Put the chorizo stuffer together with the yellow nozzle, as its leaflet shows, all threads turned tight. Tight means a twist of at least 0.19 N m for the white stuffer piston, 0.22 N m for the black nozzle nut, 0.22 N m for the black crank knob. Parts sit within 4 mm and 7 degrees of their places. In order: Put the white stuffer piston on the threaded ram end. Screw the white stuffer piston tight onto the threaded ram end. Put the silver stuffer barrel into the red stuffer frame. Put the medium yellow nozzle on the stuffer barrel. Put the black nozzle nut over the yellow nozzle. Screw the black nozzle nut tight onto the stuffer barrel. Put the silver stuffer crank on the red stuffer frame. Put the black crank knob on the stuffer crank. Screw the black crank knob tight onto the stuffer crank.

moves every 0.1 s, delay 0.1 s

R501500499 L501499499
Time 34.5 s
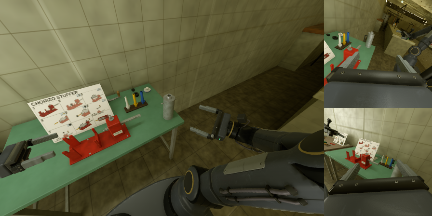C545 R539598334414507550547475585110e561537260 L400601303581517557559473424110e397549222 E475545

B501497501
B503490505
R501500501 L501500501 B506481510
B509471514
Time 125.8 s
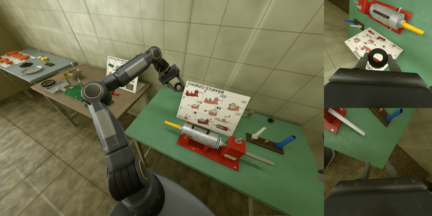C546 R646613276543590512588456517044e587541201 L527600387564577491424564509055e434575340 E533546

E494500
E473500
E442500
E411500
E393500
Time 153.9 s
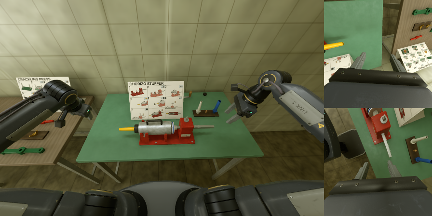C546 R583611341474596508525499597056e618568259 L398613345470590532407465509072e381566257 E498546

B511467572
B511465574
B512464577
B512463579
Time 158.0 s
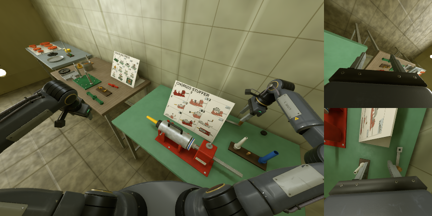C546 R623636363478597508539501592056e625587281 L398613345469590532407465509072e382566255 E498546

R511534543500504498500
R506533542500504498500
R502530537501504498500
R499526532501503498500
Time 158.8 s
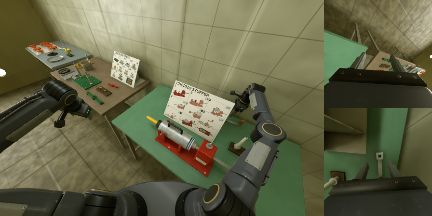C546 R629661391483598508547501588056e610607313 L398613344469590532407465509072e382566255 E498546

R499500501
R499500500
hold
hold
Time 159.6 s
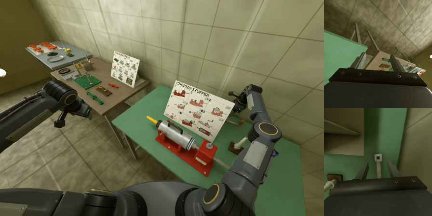C546 R628665392484598509548500588056e610608314 L398613345469590532407465509072e382566255 E498546

R497529501500502500500
R497530500
R497525500
R498519500500501500500
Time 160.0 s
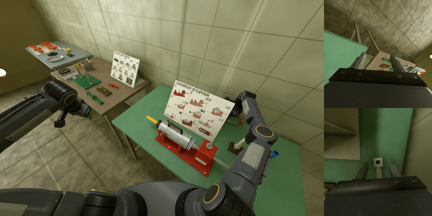C546 R627677393484598509550500587056e610614314 L398613344469590532407465509072e382566255 E498546

R499512500
R499507499
hold
R499501499
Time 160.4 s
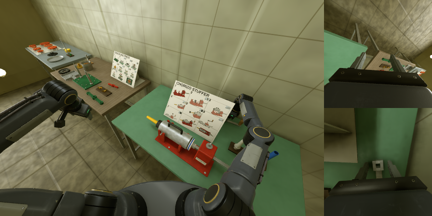C546 R626682393484598509550500586056e610618314 L398613344469590532407465509072e382566255 E498546

hold
hold
R500499499
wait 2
R500499499501500501460
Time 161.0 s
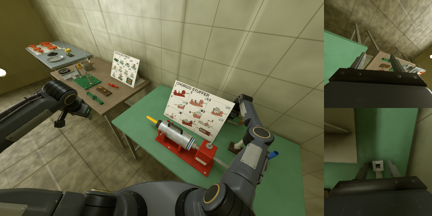C546 R626683393484598509550500586056e609618315 L398613344469590532407465509072e382566255 E498546

R500499499501500500460
R500499499500500500460
R499499499500500500460
R499500499500500500462
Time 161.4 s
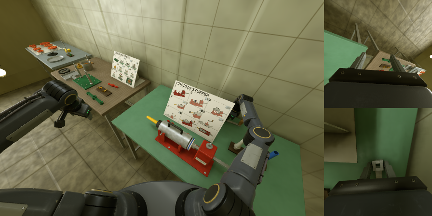C546 R626683393484598509550500586031e610618314 L398613344469590532407465509072e382566255 E498546

hold
R500497499
R500484499
R500468498
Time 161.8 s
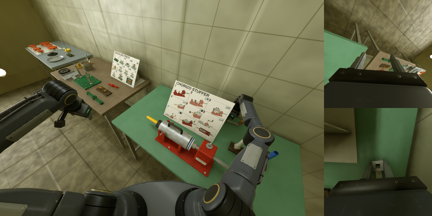C546 R626682393483598509550500586029e610618314 L398613344469590532407465509072e382566255 E498546

R501454493
R504445488500501500500
R506444478
R505450469500502500500
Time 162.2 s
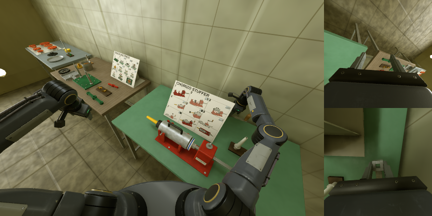C546 R628662390484598510551500586029e613608311 L398613344469590532407465509072e382566255 E498546

R501455461
R495459456500502500500
R488465453499502501500
R482469452499502501500
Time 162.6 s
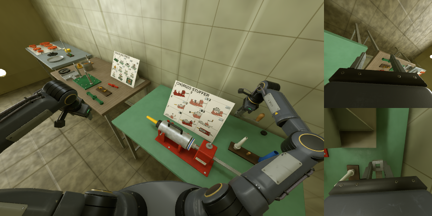C546 R627644374485598511554499584029e622594293 L398613345469590532407465509072e382566255 E498546

R474473452499502500500
R468477452500502500500
R463481455500502501500
R459484457e493475460
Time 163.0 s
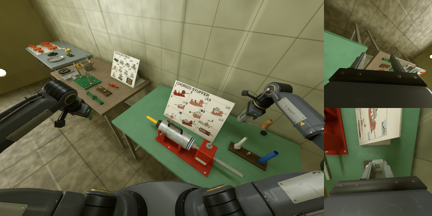C546 R616633354485598511556499583029e625580271 L398613345469590532407465509072e382566255 E498546

R456487460499501501500e490477465
R454489462499502500500e487478468
R451491464e486479471
R449494466500501501500e486481475
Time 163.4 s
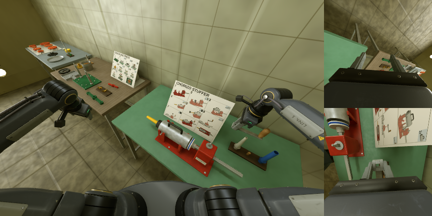C546 R597628337486598511559500581029e620569255 L398613345469590532407465509072e382566255 E498546

R449497469500502501500e488485480
R450499471e490490486
R454502475500501501500e492492492
R460506480500501501500e493493498
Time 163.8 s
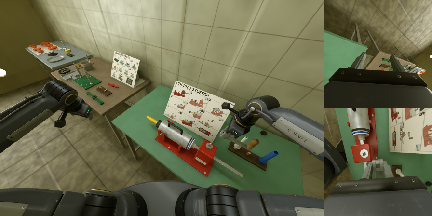C546 R576627324486598512560499580029e615562246 L398613345469590532407465509072e382566256 E498546

R470509486
R481509492
R491506496
R497502498
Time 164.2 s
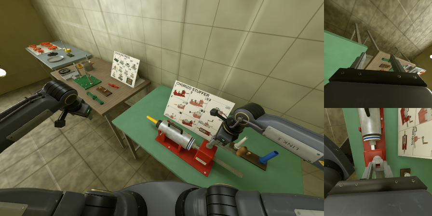C546 R564631319485598512561500579029e613560246 L398613345469590532407465509072e382566255 E498546

R499500499500501500500
R499500499
hold
hold
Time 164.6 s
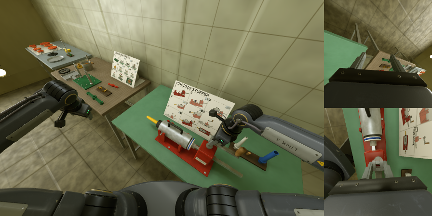C546 R564632319485598512562500579029e612560247 L398613345470590532407465509072e382566255 E498546

R500499499
hold
R500500499
R500505499500499500500
R501511499
R501513499
R501512499500499500500
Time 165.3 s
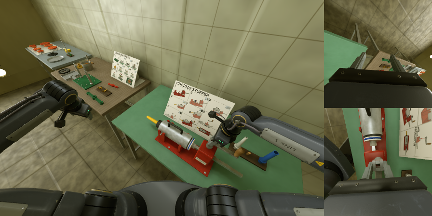C546 R564634319485598512561500579029e613560247 L398613345470590532407465509072e382567255 E498546

R500508499e499498501
R500505499e498498500
R500504499e499498500
R501504499e500499501
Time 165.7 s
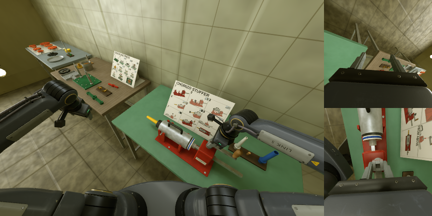C546 R564638319484598512560500580029e612559248 L398613345470590532407465509072e382566255 E498546

Re500499500
R500500499
hold
hold
